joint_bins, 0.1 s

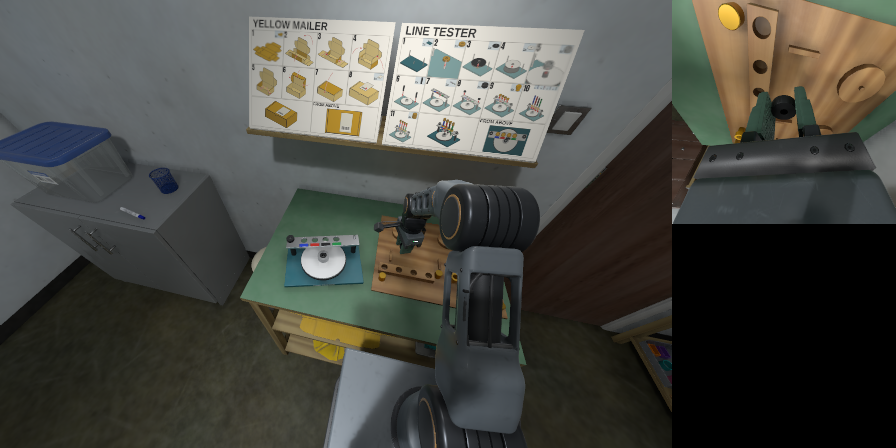R joints -7 40 96 0 44 -104, 542 64 118, -1 0 -100, 93 37 -1, 27. Torso joints 548. Base. Camera 17 184 774, 65 15 -74, 22 -98 0

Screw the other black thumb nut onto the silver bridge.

122 130 123 128 131 105 43 128 128 128 128
